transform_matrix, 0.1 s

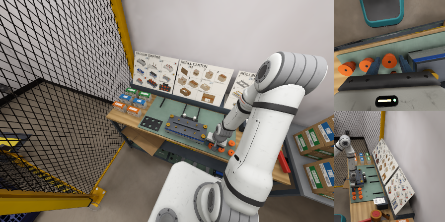R 384 41 822, 0 -1 -100, 3 100 -1, 53. Base. Camera -9 184 1573, 55 28 -79, 46 -89 0
matrix: -0.999 0.035 0.000 0.384 0.035 0.999 -0.007 0.041 0.000 -0.007 -1.000 0.822; gripper: 0.053
base: 0.000 0.000 0.000

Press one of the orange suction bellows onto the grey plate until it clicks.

matrix: -0.999 0.035 0.001 0.384 0.035 0.999 -0.008 0.041 -0.001 -0.008 -1.000 0.822; gripper: 0.013
